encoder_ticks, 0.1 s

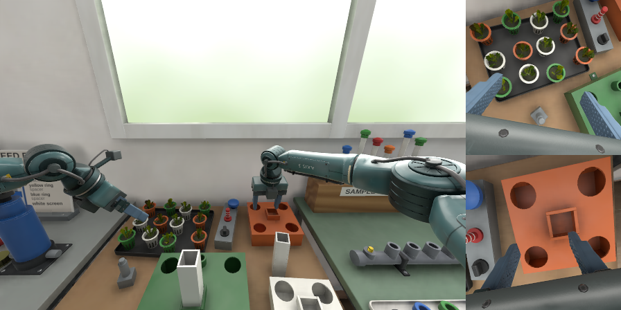R joints 102 18 -109 63 -80 73 40, 621 -122 122, 19 1 -98, 5 -100 0, 68. L joints 120 70 -111 109 -81 61 4, 500 284 205, 43 -30 -85, -56 -83 0, 110. Torso joints 263. Base. Head 0 20. Camera 123 0 502, 94 0 -34, 0 -100 0
3208,2256,805,2766,1139,2877,2505,68,3408,2846,781,3293,1131,2746,2094,110,263,0,0,2048,2047,2276

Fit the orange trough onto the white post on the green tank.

3187,2255,808,2697,1148,2888,2460,68,3408,2846,781,3293,1131,2746,2094,110,263,0,0,2048,2047,2278
